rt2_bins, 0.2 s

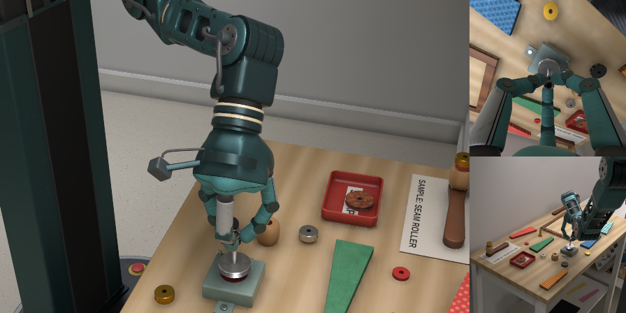R 486 -281 93, 0 0 -100, -27 96 0, 11, tips 0 -12 152, 13 7 152, -13 7 152. Base. Camera 853 -910 707, -42 72 -56, 86 51 0

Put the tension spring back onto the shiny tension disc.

0 128 128 128 127 128 127 255 128 128 128 128 128 128 128 128 128 128 128 128
